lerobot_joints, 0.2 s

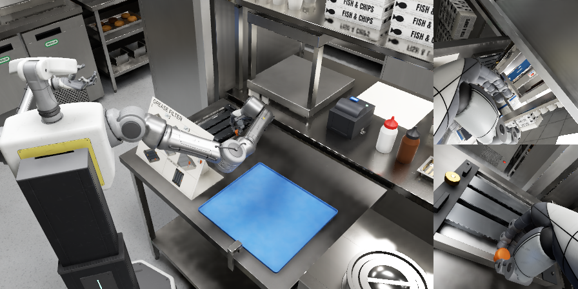R joints -15 57 30 68 -92 69 120, 394 -709 924, 0 0 -100, 96 27 0, 13, tips 16 35 133, 25 65 135, 7 64 134, -12 47 60. L joints 47 16 -13 79 110 -69 119, 701 -58 1210, -7 -78 62, 2 62 78, 50, tips 13 -17 134, 26 -84 135, 7 -84 135, -11 -44 71. Torso joints 822. Base. Camera -1048 -312 2113, 75 -15 -65, -23 -97 -5
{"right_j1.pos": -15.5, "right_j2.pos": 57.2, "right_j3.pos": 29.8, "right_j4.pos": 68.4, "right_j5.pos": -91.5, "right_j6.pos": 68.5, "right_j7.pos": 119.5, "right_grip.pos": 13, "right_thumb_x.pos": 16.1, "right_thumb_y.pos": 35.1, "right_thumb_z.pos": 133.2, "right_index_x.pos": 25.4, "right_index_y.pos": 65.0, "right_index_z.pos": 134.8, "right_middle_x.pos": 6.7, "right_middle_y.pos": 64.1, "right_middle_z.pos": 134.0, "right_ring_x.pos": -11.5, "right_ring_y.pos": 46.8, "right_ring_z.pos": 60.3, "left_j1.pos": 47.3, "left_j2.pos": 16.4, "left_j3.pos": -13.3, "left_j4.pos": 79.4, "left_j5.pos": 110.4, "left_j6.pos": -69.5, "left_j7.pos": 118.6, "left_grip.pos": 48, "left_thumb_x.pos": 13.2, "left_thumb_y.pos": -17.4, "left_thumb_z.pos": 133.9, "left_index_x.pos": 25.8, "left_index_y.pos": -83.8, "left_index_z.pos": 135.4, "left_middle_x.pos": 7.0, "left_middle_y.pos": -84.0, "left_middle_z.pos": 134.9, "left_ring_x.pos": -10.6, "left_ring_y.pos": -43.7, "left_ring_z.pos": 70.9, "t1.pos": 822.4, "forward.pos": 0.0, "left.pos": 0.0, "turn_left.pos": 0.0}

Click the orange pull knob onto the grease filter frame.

{"right_j1.pos": -15.3, "right_j2.pos": 56.8, "right_j3.pos": 30.5, "right_j4.pos": 68.7, "right_j5.pos": -92.2, "right_j6.pos": 69.1, "right_j7.pos": 119.7, "right_grip.pos": 0, "right_thumb_x.pos": 21.2, "right_thumb_y.pos": 73.7, "right_thumb_z.pos": 115.2, "right_index_x.pos": 22.2, "right_index_y.pos": 46.1, "right_index_z.pos": 127.1, "right_middle_x.pos": 5.5, "right_middle_y.pos": 46.8, "right_middle_z.pos": 125.2, "right_ring_x.pos": -11.1, "right_ring_y.pos": 46.2, "right_ring_z.pos": 60.4, "left_j1.pos": 47.1, "left_j2.pos": 16.5, "left_j3.pos": -13.2, "left_j4.pos": 79.6, "left_j5.pos": 110.5, "left_j6.pos": -69.5, "left_j7.pos": 118.5, "left_grip.pos": 48, "left_thumb_x.pos": 12.7, "left_thumb_y.pos": -17.7, "left_thumb_z.pos": 133.6, "left_index_x.pos": 25.8, "left_index_y.pos": -84.6, "left_index_z.pos": 135.4, "left_middle_x.pos": 6.9, "left_middle_y.pos": -84.8, "left_middle_z.pos": 134.8, "left_ring_x.pos": -10.6, "left_ring_y.pos": -43.9, "left_ring_z.pos": 70.6, "t1.pos": 823.1, "forward.pos": -0.1, "left.pos": -0.1, "turn_left.pos": 0.0}
